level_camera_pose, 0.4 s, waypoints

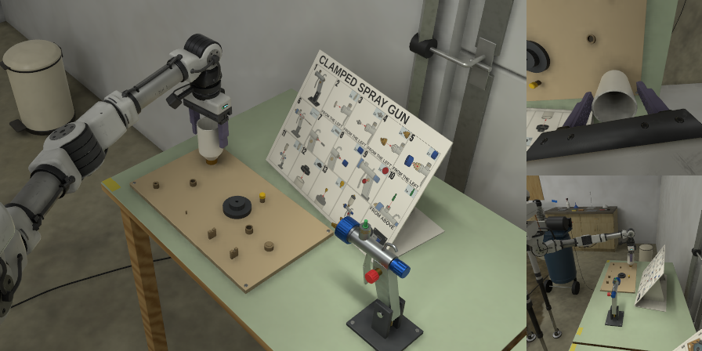R -131 949 1254, 1 100 0, -77 1 64, 77. Base. Camera 1030, 0 65 76, 100 1 0
R467737563501600500423501564077 B500500500

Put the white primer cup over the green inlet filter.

R467739563501600500424501565053
